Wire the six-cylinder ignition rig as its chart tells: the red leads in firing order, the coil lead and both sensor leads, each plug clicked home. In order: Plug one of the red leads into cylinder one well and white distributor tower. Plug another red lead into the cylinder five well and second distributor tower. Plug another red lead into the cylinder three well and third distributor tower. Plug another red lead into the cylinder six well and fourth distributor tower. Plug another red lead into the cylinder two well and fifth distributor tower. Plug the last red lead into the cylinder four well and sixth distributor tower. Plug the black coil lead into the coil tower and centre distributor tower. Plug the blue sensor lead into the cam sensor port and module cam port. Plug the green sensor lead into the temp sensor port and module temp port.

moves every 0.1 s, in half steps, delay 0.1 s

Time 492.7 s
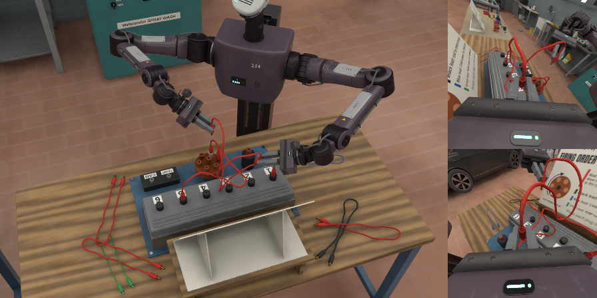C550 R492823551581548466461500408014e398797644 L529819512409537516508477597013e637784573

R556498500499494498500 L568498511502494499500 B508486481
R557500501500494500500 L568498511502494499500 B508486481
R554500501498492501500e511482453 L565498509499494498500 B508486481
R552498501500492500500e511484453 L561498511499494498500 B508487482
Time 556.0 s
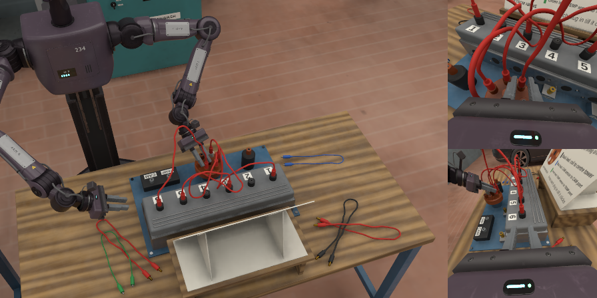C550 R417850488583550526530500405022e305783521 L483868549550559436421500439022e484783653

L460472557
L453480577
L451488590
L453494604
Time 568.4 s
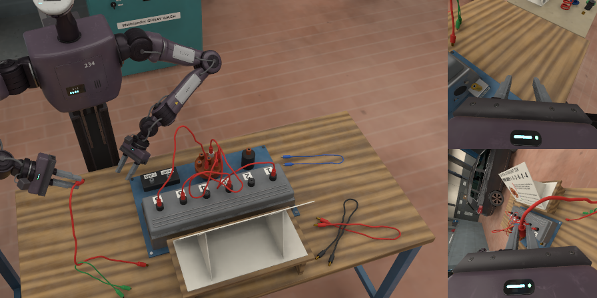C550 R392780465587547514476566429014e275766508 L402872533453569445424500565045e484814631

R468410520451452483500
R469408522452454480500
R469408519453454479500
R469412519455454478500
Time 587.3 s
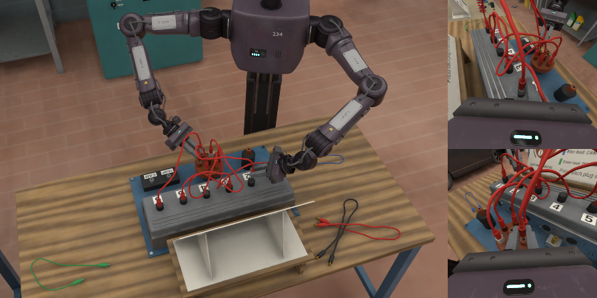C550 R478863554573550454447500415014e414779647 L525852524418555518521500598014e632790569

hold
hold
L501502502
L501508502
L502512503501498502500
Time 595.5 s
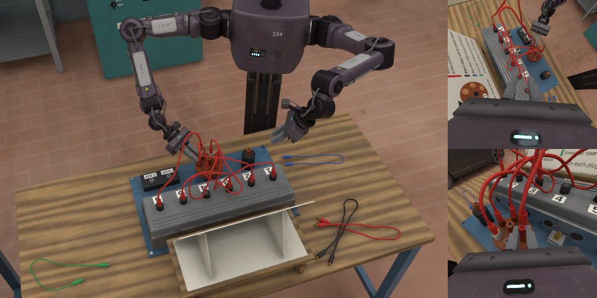C550 R477870554574549454447501415018e414781643 L542801520441580515520496598023e630752571

R501498502 L527530493527466496500
R496496505 L533538491534456496500
R491492511 L539544490537450496500
R479482519 L544546489539448497500
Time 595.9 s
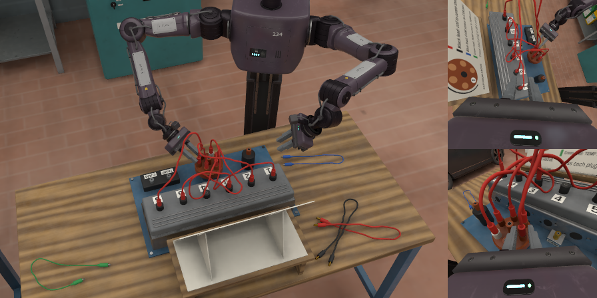C550 R476869555574549454447501416023e414781644 L549810517439578515488472595023e635759570

R465474527 L544546489541448496500
R454472532 L542548487540448494500
R452476533 L544548486539448492500
R459482529 L546550485539448492500
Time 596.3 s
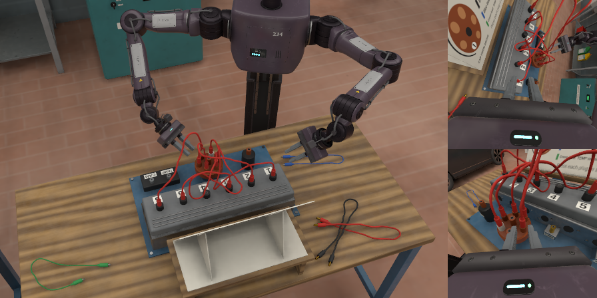C550 R466864561574549453446501416023e414779656 L558821514436576514452447570023e639767571

R471490521500500500500 L547552484540448494500
R486496512 L549554486541448493500
L549554483540448491500
L551556482538448491500
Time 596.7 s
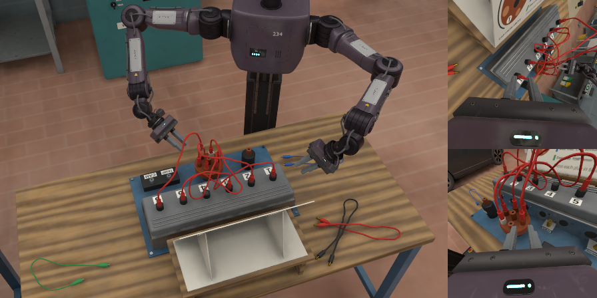C550 R462862564574549453446501416023e414778659 L568832510435575512429435527023e641774572

L552558483538446491500e504520502
L553556485538446491500e503512500
L555556484538448491500
L556560483538448491500
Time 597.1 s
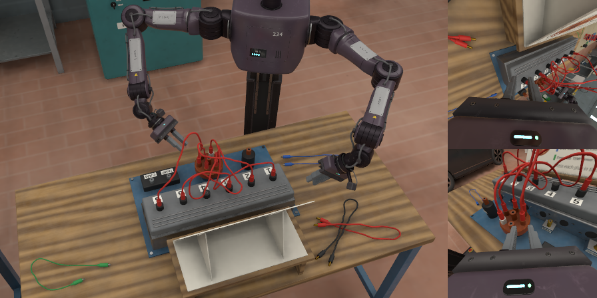C550 R462862564574549453446501416023e415778659 L581847505437577508425441471023e642778573

L556562483538446491500
L559564483536446489500
R501498502 L560564485536446489500
L560562485535448488500e460514477
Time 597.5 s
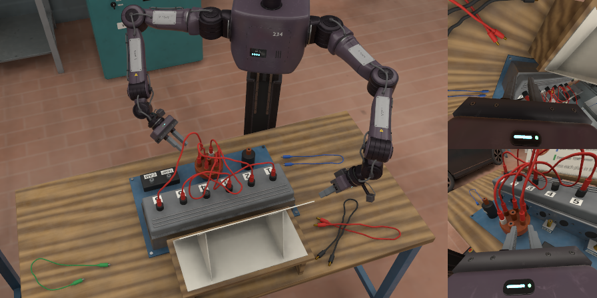C550 R462862564574549453446501416023e414778659 L594862501440580505443462428023e638784571

L558562486534450489500e451512476
L556558485529452489500e441522475
L554556489528456488500e428528474
L548550491525460490500
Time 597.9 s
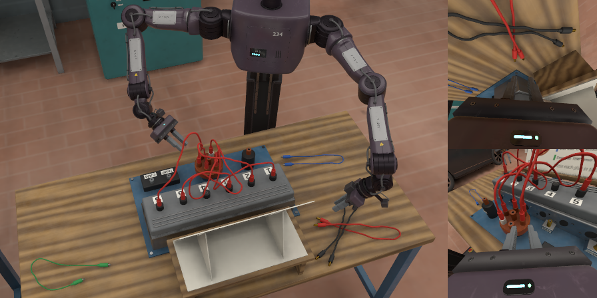C550 R462862564574549453446501416023e414778659 L605874498445584504467483407023e627789566

L542542490520464491500
L537536494516472491500
L530526498513478494500e492522503
L521518502509484496500e503512505
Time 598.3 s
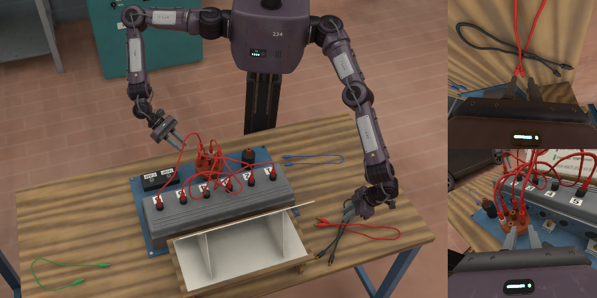C550 R462863564574549454446501416023e415778659 L613882495449586504488498401023e620795565

L514512502505490497500e502508503
L507506503502494499500
hold
hold
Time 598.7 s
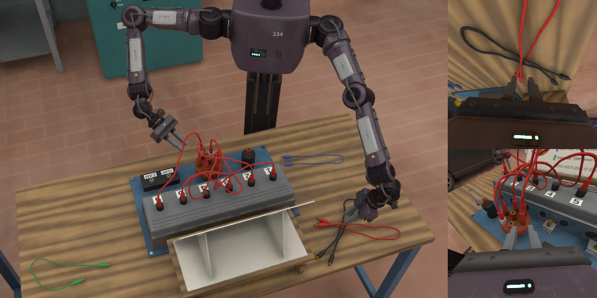C550 R462863564574549453446501416023e415778659 L615884495450587504493500400023e621796566

hold
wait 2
L500496507
hold
L500496507
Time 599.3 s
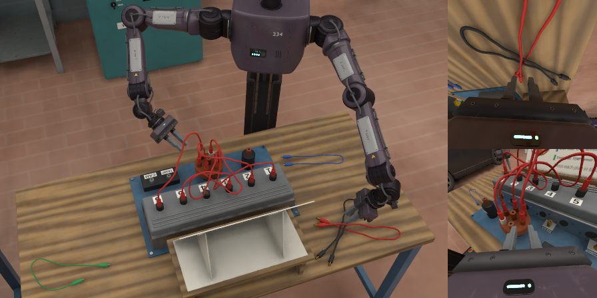C550 R462862564574549453446501416023e414778659 L615883495450587504493500400023e621795566

hold
hold
hold
L506506505500496500494
L513514505500490500500e513504505
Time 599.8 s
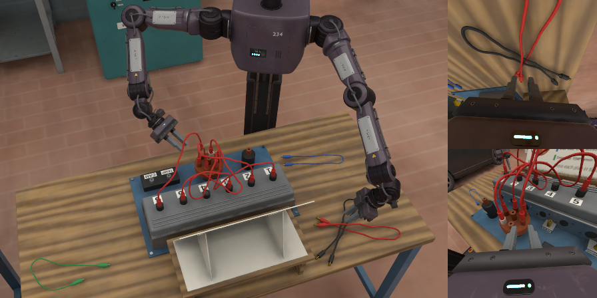C550 R462862564574549453446501416023e414778659 L615883495450587503494500400023e621796566

L523524508500482500500e527506510
L529532509498476501500
L523538508498480501500
L516536506499486498500
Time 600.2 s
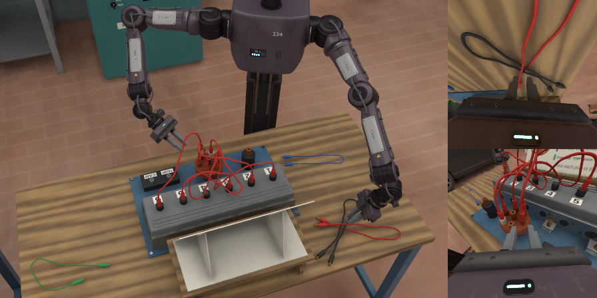C550 R462862564574549454446501416023e415778659 L620890496450586496508500400017e626798569

L507530503
L501524504
L499516506e495512503
L501506504e502504503
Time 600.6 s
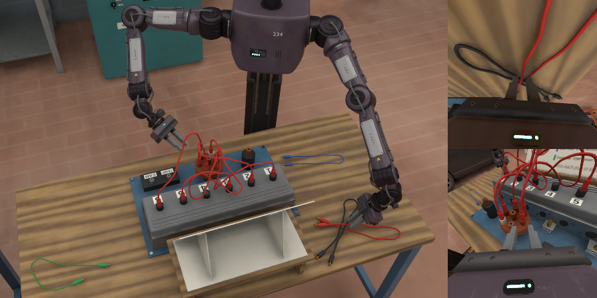C550 R462862564574549453446501416023e414778659 L621897496451587494512500401017e625803569

Le501502502
hold
hold
L499498506500500500483
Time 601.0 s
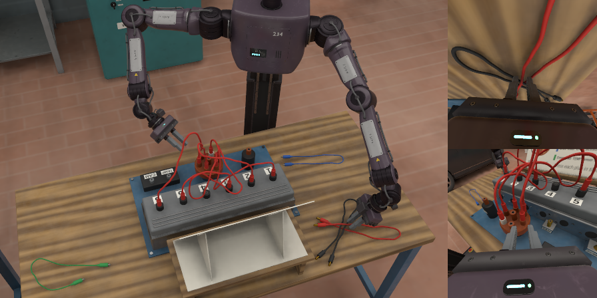C550 R462862564574549453446501416023e414778659 L621898496451587494512500401017e625802570

hold
hold
hold
hold
hold
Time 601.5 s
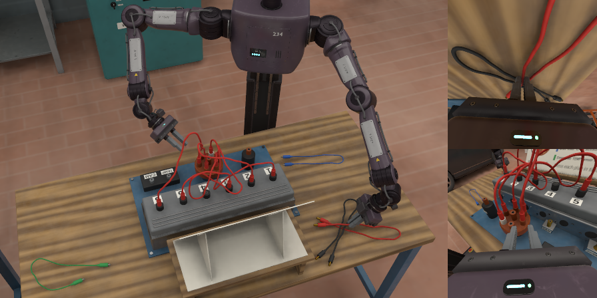C550 R462862564574549453446501416023e414778659 L621898496451587494512500401005e625802570

hold
hold
L498488504499500506500
L498478504498500511500
L498466504497498517500
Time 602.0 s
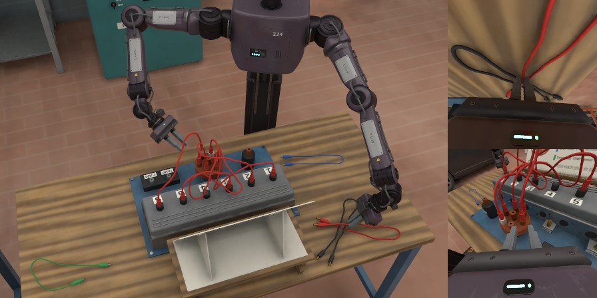C550 R462863564574549454446501416023e414778659 L621895496446584493512500401005e626802570

L495458503498494521500
L497466502497482519500
L496480505498468514500
L500494503501458504500e589496557
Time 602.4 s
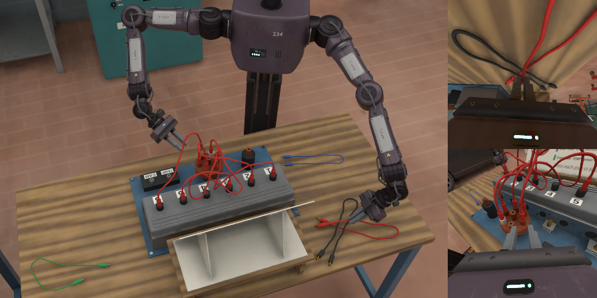C550 R462863564574549454446501416023e414778659 L620889496439577481530500405005e638799574

L504500499500456497500
L503510498501468492500
L503522500505484487500
L498528501507494485500
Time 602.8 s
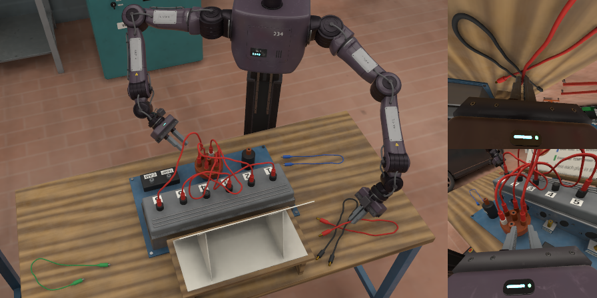C550 R463862564574549453446501416023e414778659 L621892495449581472548500412005e649800583

L501528502507498485515
L502520503506500488500
L503510505
L501502504500500497500
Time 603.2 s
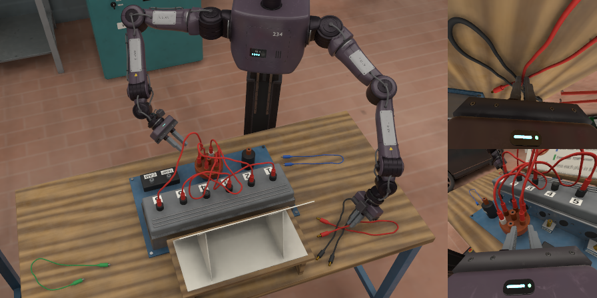C550 R462863564574549454446501416023e414778659 L621897495455586475548500412017e645801580

hold
hold
L501498502500500500506
L500490503
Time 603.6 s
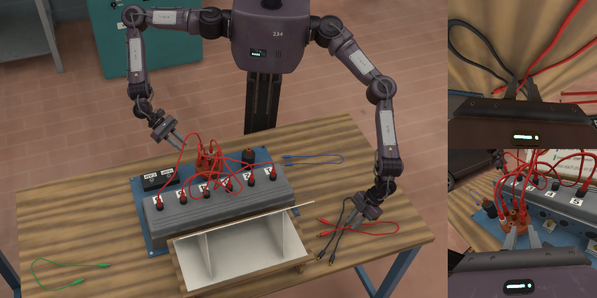C550 R462862564574549453446501416023e414778659 L622897495456586475548499413026e645801580

L498478504500500500508
L491464501501502502500
L479458495500504503500
L458462485496508505500
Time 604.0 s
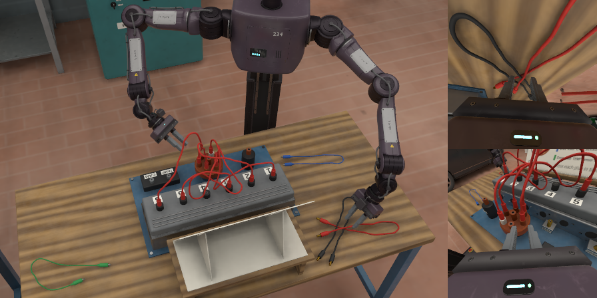C550 R463862564574549453446501416023e414778659 L618890494455586476547500412034e647798580

L437470480496510508500
L427474476497510510500
L431478478497512510500
L447482483496510508500
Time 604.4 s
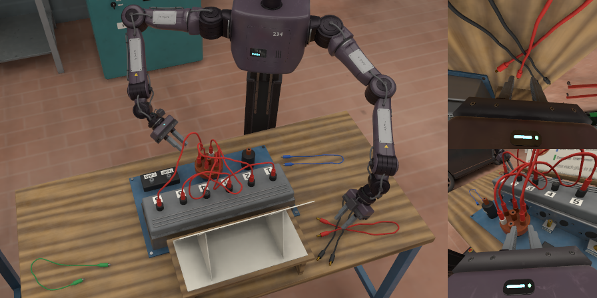C550 R462863564574549454446501416023e414778659 L603885489447582478539500408034e640797575

L464486491496506505500
L483492497
hold
hold
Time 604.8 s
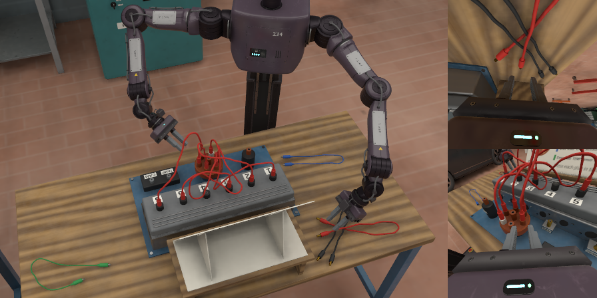C550 R462862564574549453446501416023e414778659 L600883487445581478537500407034e638797574

hold
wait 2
L500500503
hold
hold
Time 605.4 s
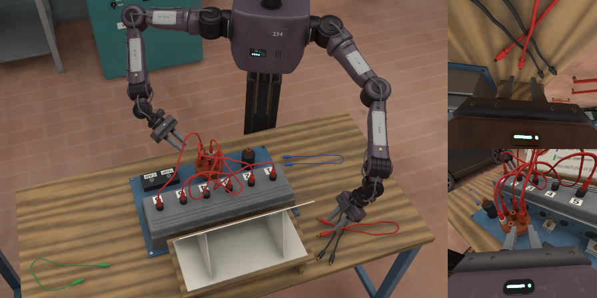C550 R462862564574549453446501416023e414778659 L600884487445581478537500407034e638797574

hold
L497508502500502500494
L495518503500504500500
L491532504500508500500
L488542504500510500500
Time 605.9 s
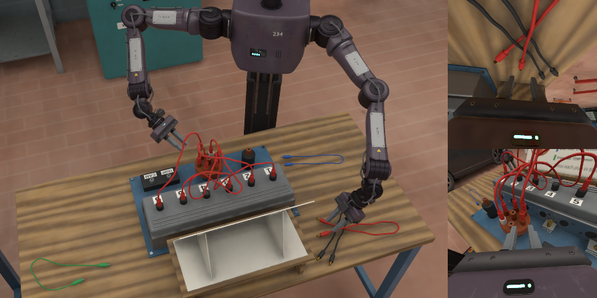C550 R462862564574549453446501416023e414778659 L599888487445581480534500406028e632799571

L488544504500508500500
L491540504
L494530502
L498520504e467518499
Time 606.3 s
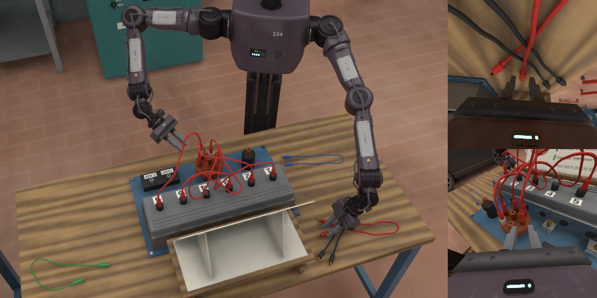C550 R462863564574549454446501416023e414778659 L596897487444581482530500405028e619804568

L501512504e487510502
L501506504e496504501
Le497502500
hold
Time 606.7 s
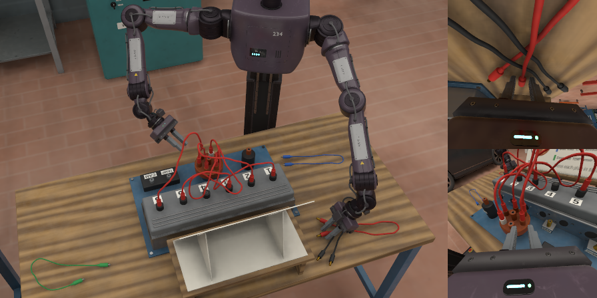C550 R462862564574549453446501416023e414778659 L596899487444581482530500405028e618805569

hold
L502498506500500500472
hold
hold
hold
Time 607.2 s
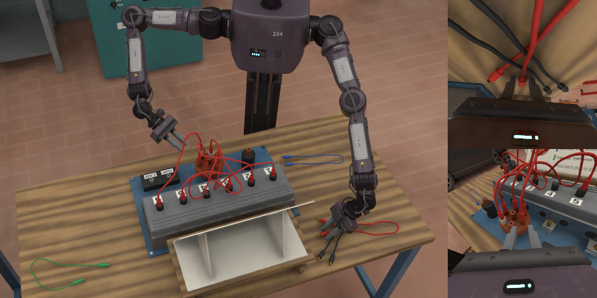C550 R462863564574549453446501416023e414778659 L596899487444581482530500405025e618805569

hold
L499498506
hold
hold
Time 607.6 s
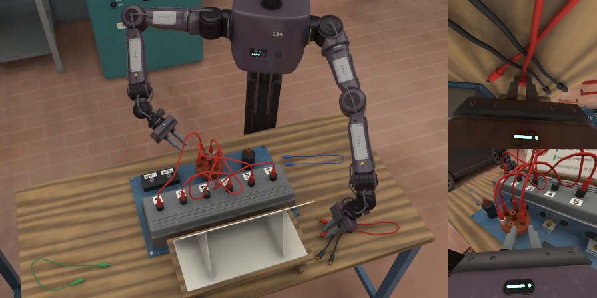C550 R462862564574549453446501416023e414778659 L596899487444581482530500405014e618805569

hold
hold
hold
R493496515500500500523 L500490507
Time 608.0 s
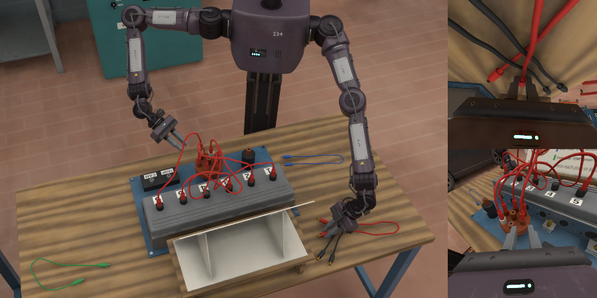C550 R462862564574549454446501416023e414778659 L596899487444581482530500405014e618805569

R483492529499500498500 L500478507
R470484548496502498500 L505456507496504498500
R459480567495502496500 L505440511489508495500
R454482588495500496500e518490571 L511420516479516488500
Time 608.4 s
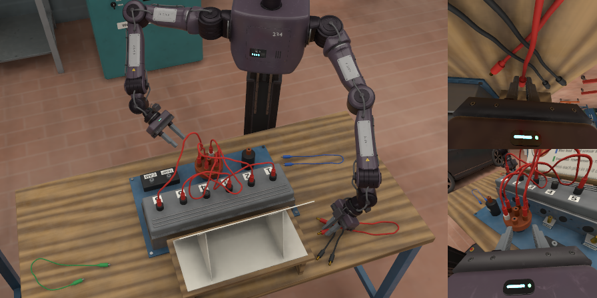C550 R454860576574546452445500416046e417776670 L597889488446582480526494404014e630800571

R457486603495498496500e524486569 L518408519470524482500e599460541
R477494606494494499500e525478556 L518400519464530476500
R498506606496490501500e520472539 L517400520457536474500
R530518599494488502500 L518400522453538472500
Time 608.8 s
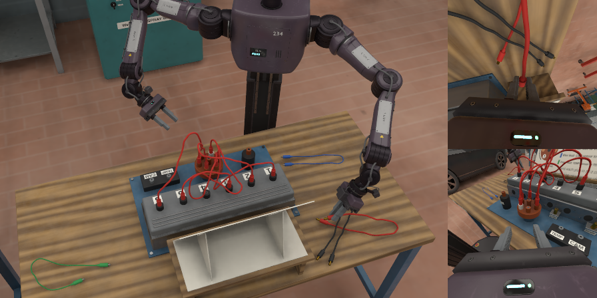C550 R450859596576544453449497414046e422771684 L601870491455583469503466406014e652789582

R557528589495484503500e505466504 L520400522455538470500
R580536576498482504500e492468479 L519398521455538470500
R594540561498484504500e484478460 L519398521453538472500
R604540547496484505500e480492453 L519398521453536472500
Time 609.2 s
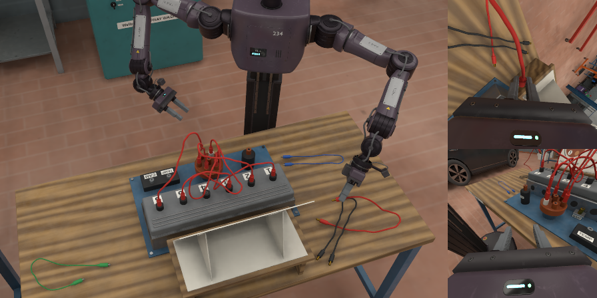C550 R466867613580545461459493409046e422765681 L605848496462579451467439428014e664781596

R610540538497486507500e477508450 L519396521453536472500
R613538529499488506500e474522438 L519396521455538470500
R613536519501488504500 L518394522455538470500
R615534510501490504500 L516394523452538470500
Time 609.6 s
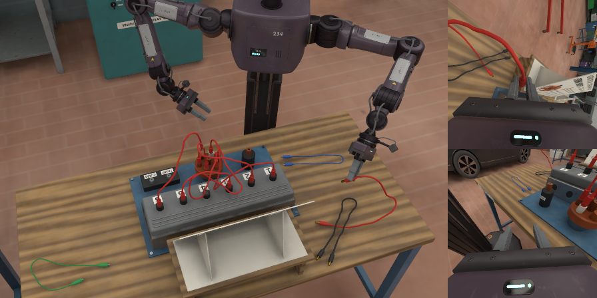C550 R494876619582548469470491405046e416770668 L610822501462565434433431471014e671776610

R616532505499492506500 L516394523452538470500
R616528499 L516394523453536472500
R616524492501498504500 L516394523453536472500
R615518483502500506500 L516394526452538470500
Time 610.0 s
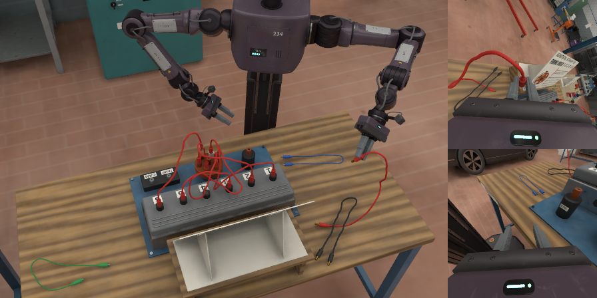C550 R517882619582550472473490404046e415787651 L613801505456551426418443509014e675775624

R614514474502502506500 L516392526452538470500
R611510466502506506500e539594416 L514394527452538470500
R608504459503512505500e550590418 L512392528453538472500
R604496449505516507500e560584426 L515392529457534474500
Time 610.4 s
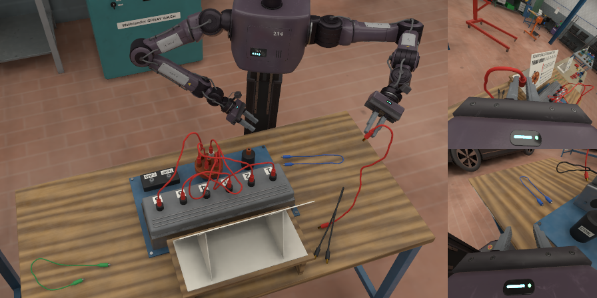C550 R542884611579554469469491405046e423808633 L616778510444535425417474549014e676775633

R597488440506520505500e568574426 L515392529461528476500
R587480429506524505500e571562431 L515390531472522481500
R579472421507528507500 L515390531482516488500
R567464414509532506500 L510404535491508491500
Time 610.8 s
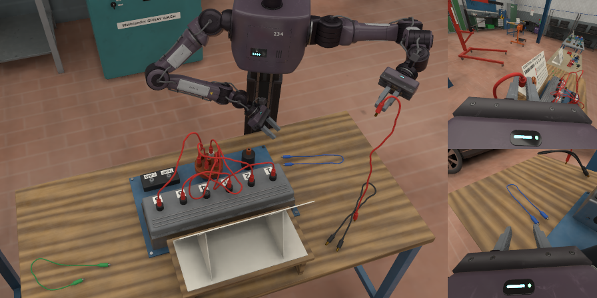C550 R563880595570559459453494412046e439823618 L620754517436527428425498566014e676774632

R552460407511536505500 L503428539501502492500
R542454403512540506500 L495464545510500490500
R532450402512540506500 L486502549515500487500
R522452409511536505500 L476538553519500482500
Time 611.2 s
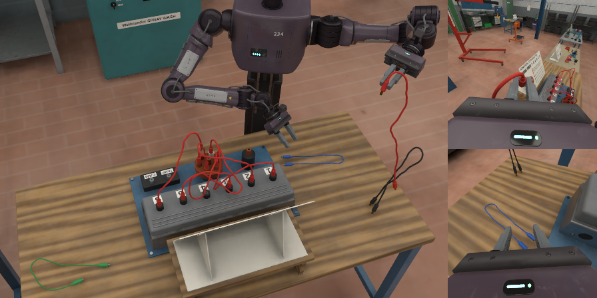C550 R574870571551567445428499431046e454830610 L619747527438538431426500567014e675773627

R512458423508532504500e566540507 L470560558522500480500
R507470447507524503500 L468568559522502480500
R504480468503514500500 L468570559522502480500
R501490484500508500500 L471568552521500481500
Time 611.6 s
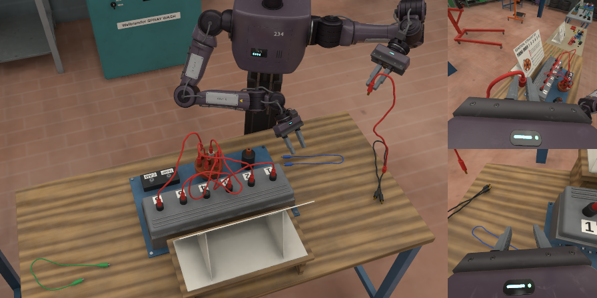C550 R576864560541570441418500443046e465836611 L613762539445558439426500567014e675773629

L477564543519500482500
R500498503500500500500 L483560531517502486500
L489558522512502489500
L495556513509500491500
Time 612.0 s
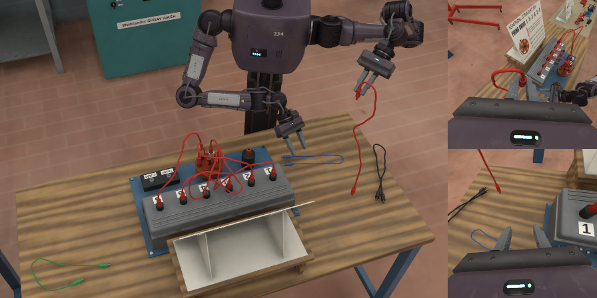C550 R576864559540570441417500444046e466837611 L610776545451569447426500568014e676773630

L499554508507500493500e502506506
L499552506507500493500e500508503
R497500502 L500550503507500493500
L500548503505500494500
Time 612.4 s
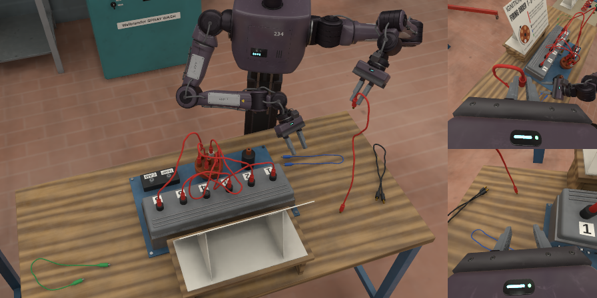C550 R576864559540570441417500444046e466837611 L610787545455574451426500568014e676775632

L498538504504500495500
L498526504505500497500
L498516504
L498506504
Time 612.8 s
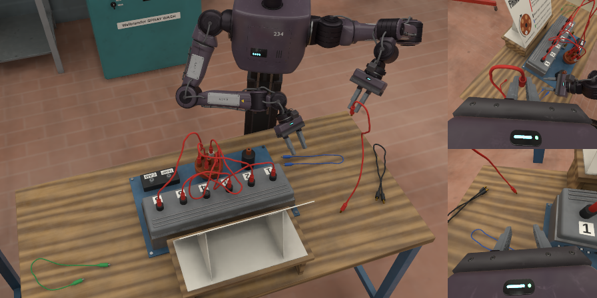C550 R576864560540570441417500444046e466837611 L610794545456577453426499568014e676775633

hold
L500498503
hold
hold
